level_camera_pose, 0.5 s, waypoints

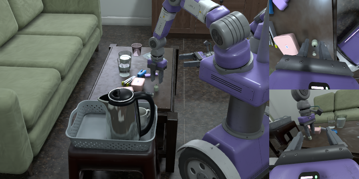R 252 782 1560, -99 0 -16, -16 0 99, 80. L 103 863 1496, 0 100 0, 85 0 -53, 36. Camera 922, -1 53 85, 100 2 0
R563695640401500484484500599080 L526716624500600500585500447036

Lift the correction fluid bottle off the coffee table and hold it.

L525717621
